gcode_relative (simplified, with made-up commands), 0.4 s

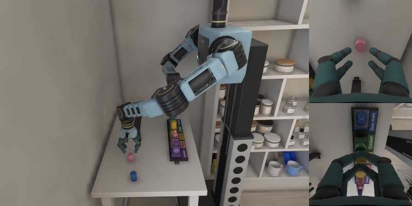R 251 -49 130, 0 -2 -100, -100 2 0, 0, tips 18 -4 129, 19 6 130, -19 5 131, -19 -5 131. L 492 147 61, 0 0 -100, 100 -5 0, 40, tips 19 28 131, 19 -28 131, -19 -28 131, -19 28 131. Base. Camera 373 977 741, -1 -89 -46, -100 4 -4

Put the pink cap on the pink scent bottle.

T1 G91 G1 X4.1 Y-4.7 Z17.8 A0.0 B0.0 C0.0 S0.5
T1 M100 (thumb) -0.1 -13.3 8.7
T1 M100 (index) 0.0 15.4 14.9
T1 M100 (middle) 0.0 16.3 15.8
T1 M100 (ring) 0.0 -16.4 15.8
T2 G91 G1 X0.6 Y1.0 Z-14.0 A0.0 B0.0 C0.0 S37.7
T2 M100 (thumb) 0.0 -2.1 0.0
T2 M100 (index) 0.0 2.3 0.2
T2 M100 (middle) 0.0 2.9 0.2
T2 M100 (ring) 0.0 -2.5 0.0
